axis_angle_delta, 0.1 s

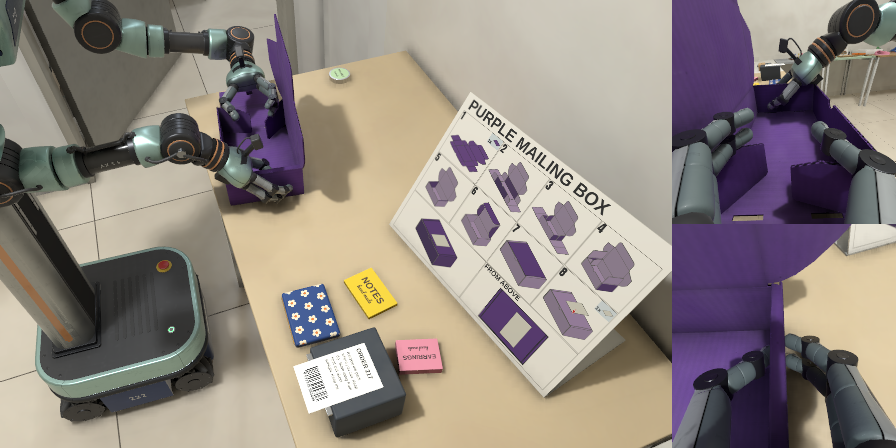R 497 -222 830, 72 -7 -69, -7 -100 2, 6, tips 0 -15 144, 12 8 147, -12 8 146. L 479 -22 882, -7 -99 -11, -99 8 -10, 60, tips 0 37 145, 12 -39 146, -12 -41 147. Base. Camera 384 -1003 1623, 18 62 -76, 96 -29 -1

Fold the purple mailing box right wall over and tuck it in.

right position: 0.2 0.3 0.4; rotation: 0.03 -1.00 -0.05 1.6; gripper: 0.6; thumb: 0.0 -0.1 0.0; index: 0.0 -0.1 -0.1; middle: 0.0 -0.1 -0.1
left position: -0.4 0.0 -0.9; rotation: -0.85 0.52 0.05 0.8; gripper: 6.2; thumb: 0.0 0.2 0.0; index: 0.0 0.0 0.0; middle: 0.0 0.2 0.0
